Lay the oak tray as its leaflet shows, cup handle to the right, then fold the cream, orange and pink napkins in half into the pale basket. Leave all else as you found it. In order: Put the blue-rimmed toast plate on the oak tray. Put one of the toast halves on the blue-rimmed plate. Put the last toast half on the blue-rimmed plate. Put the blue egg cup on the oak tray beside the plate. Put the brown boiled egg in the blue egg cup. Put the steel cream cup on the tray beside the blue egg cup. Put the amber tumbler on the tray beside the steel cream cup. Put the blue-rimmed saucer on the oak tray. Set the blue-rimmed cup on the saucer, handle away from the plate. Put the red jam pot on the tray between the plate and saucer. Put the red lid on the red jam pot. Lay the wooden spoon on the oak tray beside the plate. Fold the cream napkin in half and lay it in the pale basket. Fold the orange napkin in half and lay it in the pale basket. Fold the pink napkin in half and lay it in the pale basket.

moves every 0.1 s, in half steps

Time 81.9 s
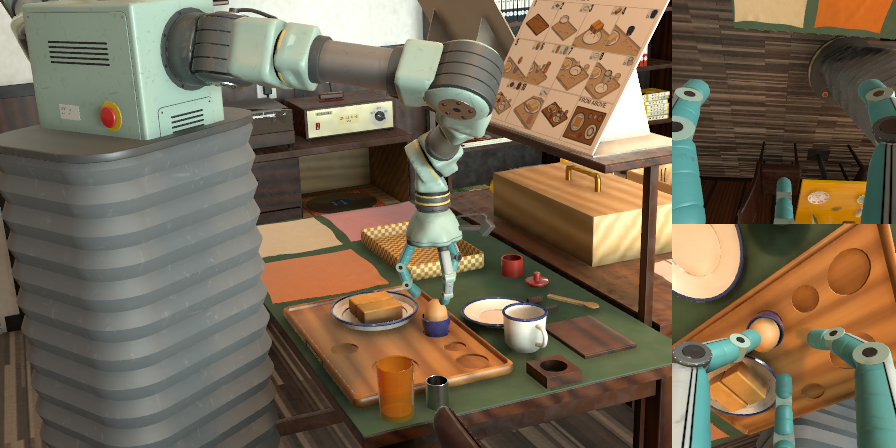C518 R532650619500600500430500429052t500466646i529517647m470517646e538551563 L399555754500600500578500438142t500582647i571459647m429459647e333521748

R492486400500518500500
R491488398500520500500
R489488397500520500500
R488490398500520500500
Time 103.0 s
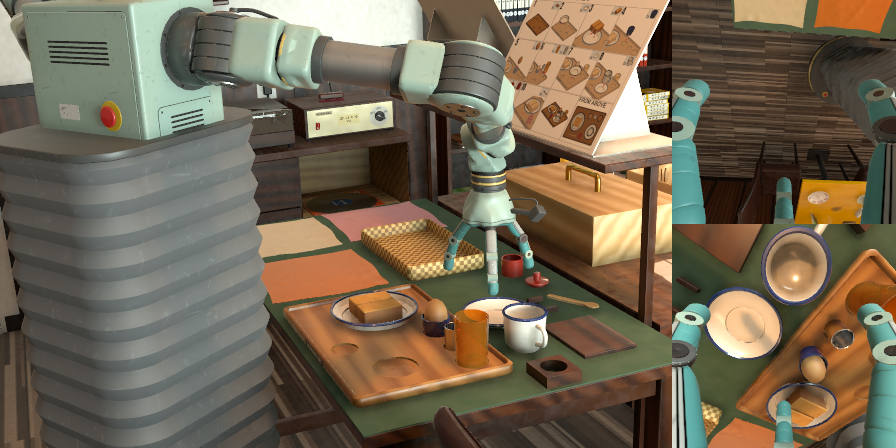C518 R558645628500600500408500460142t500418647i570540647m430540647e540551568 L399555754500600500578500438142t500582647i571459647m429459647e333521747

R530516572
R523528562
R517538554
R512544540
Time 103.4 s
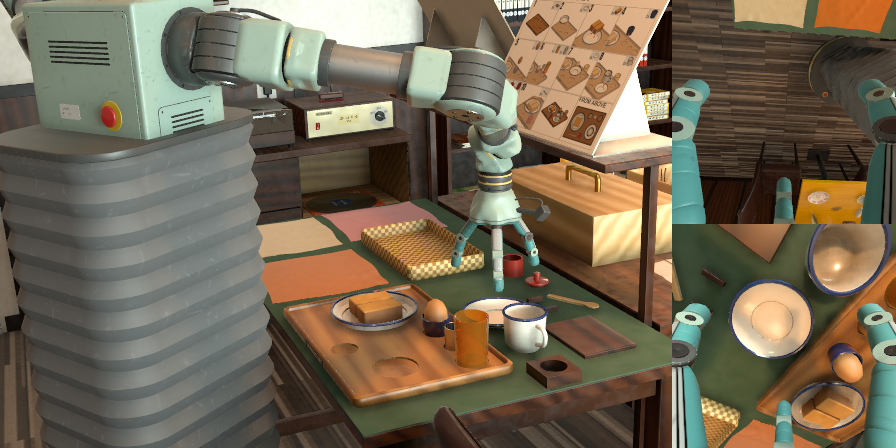C518 R562649639500600500408500461142t500418647i570540647m430540647e542556579 L399555754500600500578500438142t500582647i571459647m429459647e333521747

R509548528
R504546516
R501544507
R500540503
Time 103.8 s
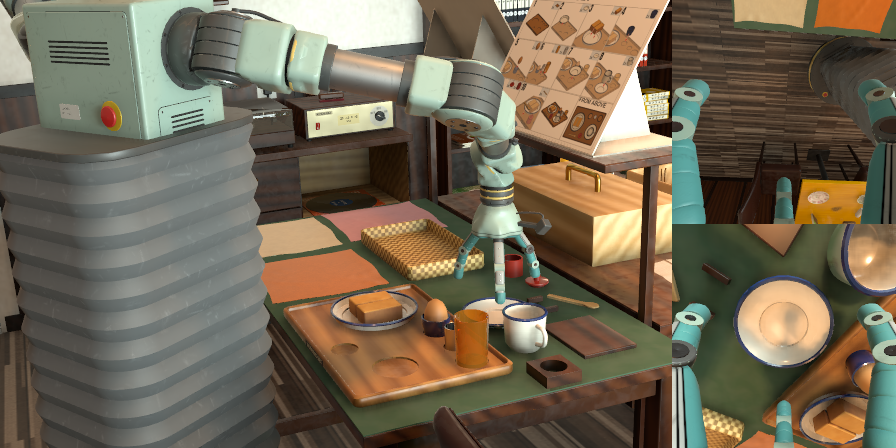C518 R563657642500600500408500461142t500418647i570540647m430540647e542561586 L399555754500600500578500438142t500582647i571459647m429459647e333521747

R500534500
R497528500
R499522499
R499514499
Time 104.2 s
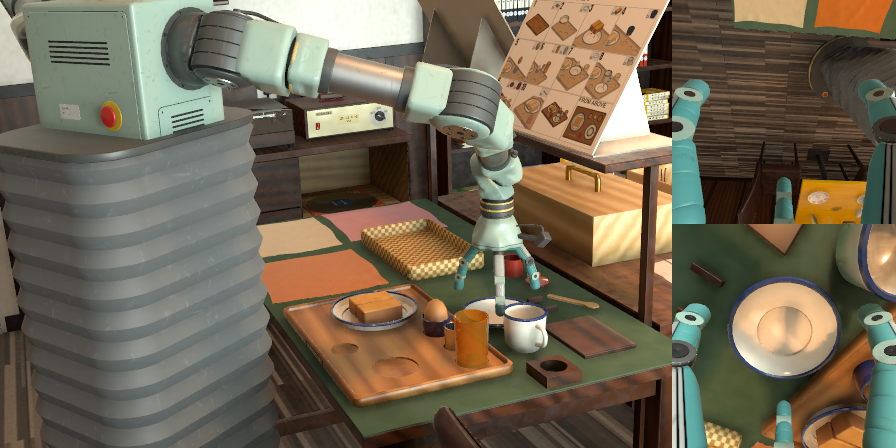C518 R563662643500600501408500461142t500418647i570540647m430540647e542564588 L399555754500600500578500438142t500582647i571459647m429459647e333521747

hold
hold
hold
hold
R497502500
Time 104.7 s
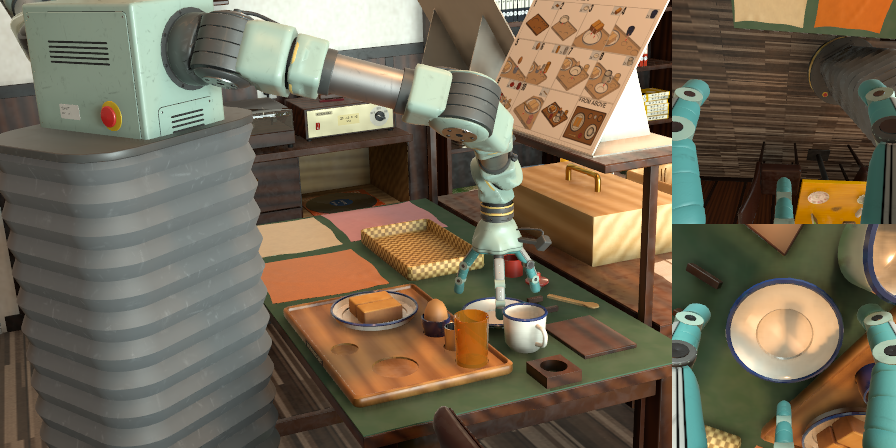C518 R563664643500600501408500461142t500418647i570540647m430540647e542564588 L399555754500600500578500438142t500582647i571459647m429459647e333521747

R497508500
R499514499
R499520499
R499524499
